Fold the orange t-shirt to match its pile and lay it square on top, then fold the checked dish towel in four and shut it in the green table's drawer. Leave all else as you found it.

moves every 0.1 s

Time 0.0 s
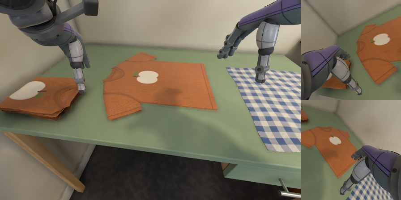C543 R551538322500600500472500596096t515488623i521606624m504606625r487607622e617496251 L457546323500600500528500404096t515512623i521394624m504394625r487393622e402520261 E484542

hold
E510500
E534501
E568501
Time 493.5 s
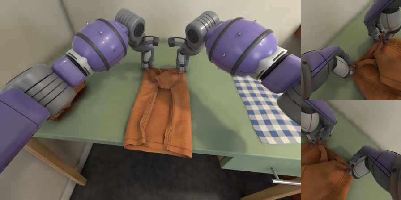C546 R531583373500600495499505600002t516543622i521560625m504560625r488555622e574541289 L496583378498600495467495406000t517457622i522441625m504443625r487447622e443549300 E506546

R499501499
hold
hold
R500497501 L501496500
R500493501499499500500 L501491500
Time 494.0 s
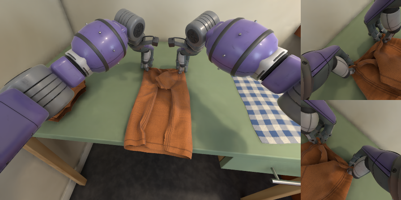C546 R531583373500600495499505600002t516543622i521560625m504560625r488555622e574541289 L496583378498600495467495406000t517457622i522441625m504443625r487447622e443549300 E506546

R500488501 L501485501499500500500
R500483501499499500500 L500481501
R500479501499499500500 L500477500
R500477499i499488496 L500476498
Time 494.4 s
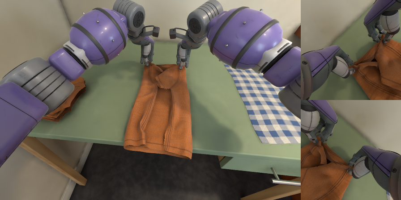C546 R531577373500600493497507600001t516543622i521560625m504560625r488555622e573538289 L496576378498600494467494406000t517457622i522441625m504443625r487447622e444545301 E506546

R499475495 L500474495499500500500
R499475492 L499475492
R499476489m500494498e507486499 L498476489
R499476488 L498477488
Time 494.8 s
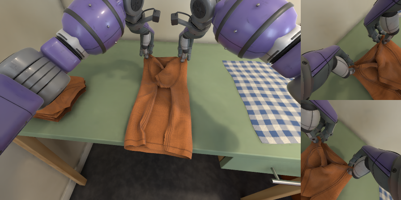C546 R531567370500600493497507600001t516543622i521559625m504560625r488555622e574533289 L495565375498600493467493406000t517457622i522441625m504443625r487447622e443541301 E506546

R499478486i500487496r500499500 L499478486
R499480485 L499479485501500500500
R498481484501500500500m501494497 L498481484502500500500e487494499
R498481483503500500500t501515494m501493497 L498482483502500499500
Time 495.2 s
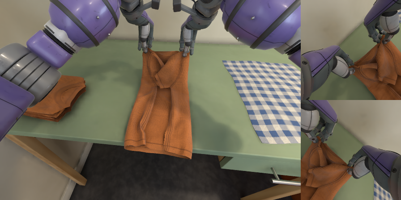C546 R530558364500600494497506600001t516543622i522559626m504559625r488554622e578529288 L495556369498600495467495406000t517457622i522441625m504443625r487447622e438538301 E506546

R498484482503500500500 L498484482503500499500
R499486483503500501500i498487495 L499486482503500499500
R498490486502500501500r500499500 L498490486502500499500
R499493489502500500500 L499493490501500499500
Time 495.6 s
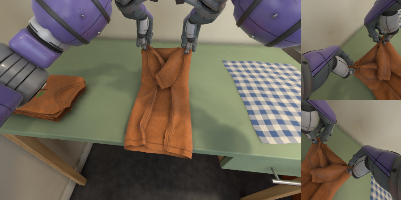C546 R530552358500600499498501600001t516543622i521559626m505559625r488554622e583528285 L494551362499600499467499406000t517457622i522441625m504443625r487447622e433538300 E506546

R499497494 L499497495
L500499498
hold
hold
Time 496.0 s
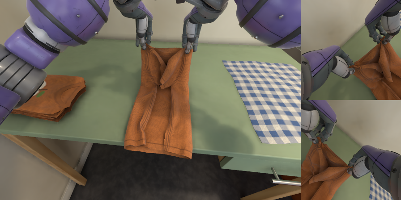C546 R529551356500600500497500600001t516543622i521559626m505559625r488553622e584528285 L494550361500600500467500406000t517457622i522441625m504443625r487447622e433539300 E506546

hold
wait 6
B498500500
B488500500
R500499499 B474500499
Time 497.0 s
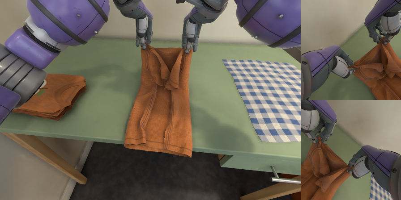C547 R529552356500600499497501600001t516543622i521559626m505559625r488553622e584528285 L494550361500600499467499406000t517457622i522441625m504443625r487447622e433538300 E506546

L499498497501500500500 B459501499
B447501499
L499499498 B440501499
B438501499
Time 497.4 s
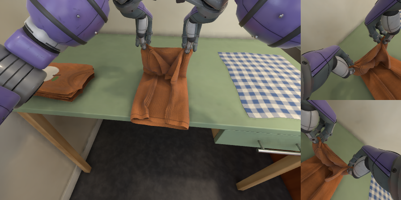C546 R529551356500600500497500600001t516543622i521559626m505559625r488553622e584528288 L494550361500600500467500406000t517457622i522441625m504443625r487447622e433539303 E506546

B443501499
B450501499
B461500499
Rt502516493 B477500500
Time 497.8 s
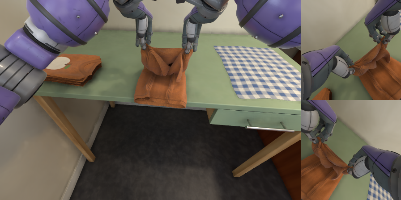C546 R530551356500600500497500600001t516543622i521559626m505559625r488553622e584528287 L494550361500600501467501406000t517457622i522441625m504443625r487447622e433539302 E506546

hold
hold
hold
hold
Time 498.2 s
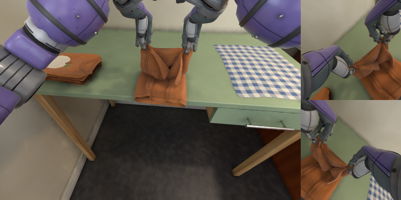C546 R530551356500600500497500600001t516543622i521559626m505559625r488553622e584528285 L494550361500600500467500406000t517457622i522441625m504443625r487447622e432539300 E506546

hold
hold
hold
hold
hold
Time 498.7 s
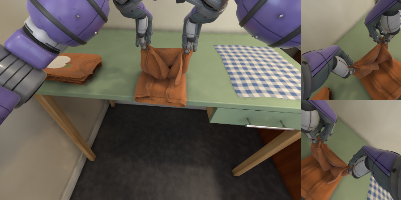C546 R529551356500600500497500600001t516543622i521559626m505559625r488553622e584528285 L494550361500600500467500406000t517457622i522441625m504443625r487447622e432539300 E506546

hold
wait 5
R500501497501500500500 L499501496501500500500
R499501494502500500500 L499502492502500499500
R499502491503500500500 L498504488503500499500
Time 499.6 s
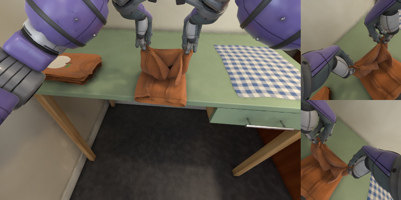C546 R529551355500600501497499600001t516543622i521559626m505559625r488553622e585529284 L494550359500600502467502406000t517457622i522441625m504443625r487447622e431540299 E506546

R499504489504500500500 L497505485504500499500
R498507486505499500500 L497508481504500498500
R498508484506499500500 L498509480505500498500
R498509483506500500500 L498511480505500498500
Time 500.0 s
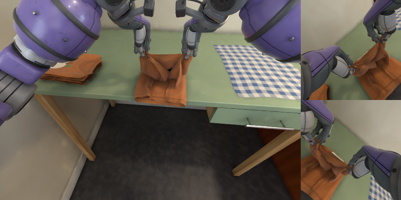C546 R529554350500600508497492600001t516543622i521559626m505559625r488553622e590532282 L493553352503600508467509406000t517457622i522441625m504443625r487447622e425545297 E506546

R499509484507500500500 L498511481506500498500
R498511484507500500500 L497513482506500497500
R498513484507500500500 L498514483506500497500
R499516484507500500500m500493497 L498516484507500497500
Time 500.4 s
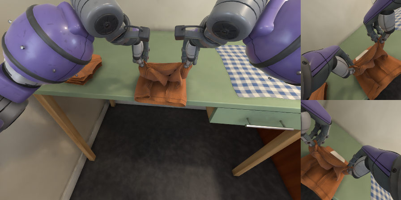C546 R528558343500598518497482598001t516543622i521559626m505559625r488553622e595536278 L492558345506598517468518407000t517457622i522441625m504443625r487447622e419552292 E506546

R499518484507500500500 L498517485507500498500
R499519485507500500500e511513489 L498518485507500498500
R499519485508500500500e510512489 L499518486507500497500
R499519487508500500500e508513490 L499519487508500497500
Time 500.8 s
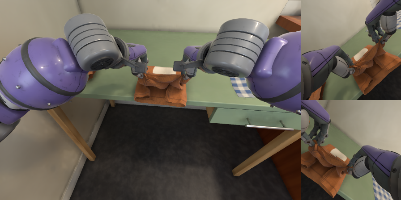C546 R528565337500596529497471596001t516543622i521559626m504559625r488553622e599542273 L492565339510596528469529410000t517457622i522441625m504443625r487447622e413558286 E506546

R499519488508500501500 L499519488508500497500
R498518489508500501500 L498519489507500497500e487513484
R499516491507500500500 L499516491506500498500e489510486
R499513494506500500500 L499513494506500498500
